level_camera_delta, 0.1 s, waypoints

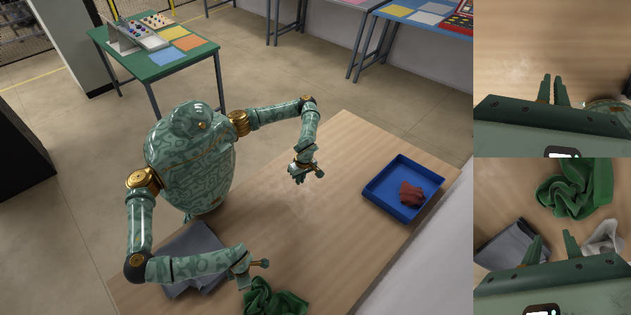R -48 1009 296, -1 100 -1, 32 -1 -95, 41. L 213 935 672, 1 100 1, -91 1 -41, 9. Base. Camera 1975, -5 75 66, 100 6 0

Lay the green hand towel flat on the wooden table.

R514525511500473501495 L500501500500500500501 B500501500
